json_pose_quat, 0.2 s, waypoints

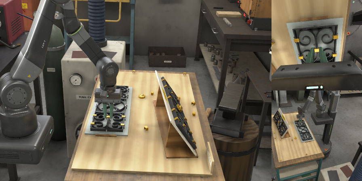R 418 111 60, 0 -1 -100, -100 -1 0, 15. Base. Camera 577 -1251 858, -3 90 -44, 100 4 3
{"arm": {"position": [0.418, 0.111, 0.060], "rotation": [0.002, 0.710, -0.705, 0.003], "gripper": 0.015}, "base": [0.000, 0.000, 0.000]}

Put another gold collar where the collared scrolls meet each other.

{"arm": {"position": [0.418, 0.112, 0.052], "gripper": 0.006}}
